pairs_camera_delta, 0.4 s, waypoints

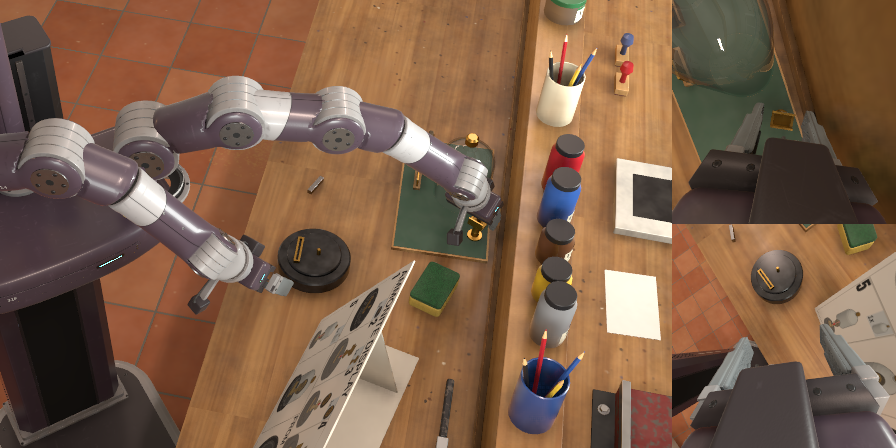R -128 83 1797, 27 18 95, 83 46 -32, 94. L 279 -19 2047, 24 27 93, 81 48 -35, 54. Base. Camera 1604, 6 -64 -76

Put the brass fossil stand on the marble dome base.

R: position x=+0 y=+0 z=+0 | L: position x=-2 y=+12 z=+15 | base forward=+0 left=+0 turn_left=+0.0
